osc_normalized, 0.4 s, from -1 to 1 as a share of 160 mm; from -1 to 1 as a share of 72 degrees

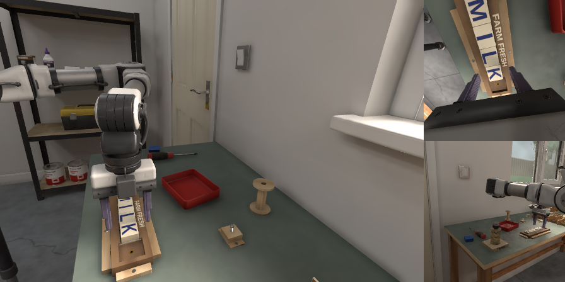R 536 -268 855, 0 1 -100, 100 0 0, 64. Base. Camera 527 -677 1170, 40 85 -34, 91 -41 5

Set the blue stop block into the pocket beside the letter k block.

[0.167, 0.548, 0.106, 0.006, -0.001, 0.179, -0.16, 0.000, 0.000, 0.000]
